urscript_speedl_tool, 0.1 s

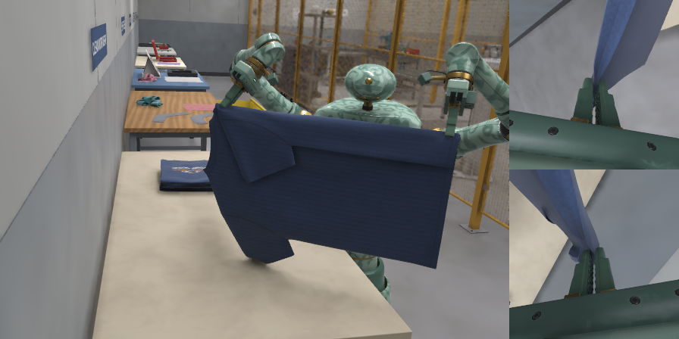R -71 253 1418, -58 76 -30, -31 -54 -78, 5. L 495 256 1185, -20 84 -50, 32 54 78, 6. Base. Camera 741, 2 30 95, 100 -5 0

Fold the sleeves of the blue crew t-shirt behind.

speedl(in_tool([-0.009, 0.044, -0.094, -0.04, -0.08, 0.10]), a=5) # right
rq_move(250) # right
speedl(in_tool([-0.036, -0.080, -0.068, 0.12, 0.10, 0.09]), a=5) # left
rq_move(248) # left
set_base([0.000, 0.000, 0.00])
